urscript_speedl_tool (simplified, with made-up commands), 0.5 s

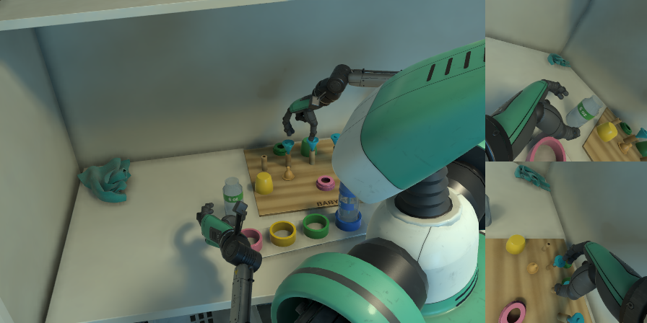R 123 743 1183, 0 100 2, -82 -1 58, 52, tips 15 13 124, 24 80 125, 6 80 126, -10 40 66, -21 39 60. L -93 803 924, 27 34 90, 96 0 -28, 74, tips 15 -2 125, 24 -91 126, 7 -91 126, -10 -41 66, -22 -39 60. Base. Camera 883, -4 57 82, 100 6 0

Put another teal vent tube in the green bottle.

right: speedl(in_tool([-0.082, -0.020, 0.021, 0.01, 0.02, 0.00]), a=5)
right: rq_move(118)
right: set_thumb([0.000, 0.000, 0.000])
right: set_index([0.000, 0.000, 0.000])
right: set_middle([0.000, 0.000, 0.000])
right: set_ring([0.000, 0.000, 0.000])
right: set_little([0.000, 0.000, 0.000])
left: speedl(in_tool([-0.010, -0.019, 0.003, 0.02, 0.00, -0.01]), a=5)
left: rq_move(58)
left: set_thumb([0.000, 0.000, 0.000])
left: set_index([0.000, 0.000, 0.000])
left: set_middle([0.000, 0.000, 0.000])
left: set_ring([0.000, 0.000, 0.000])
left: set_little([0.000, 0.000, 0.000])
set_base([0.000, 0.000, 0.000])
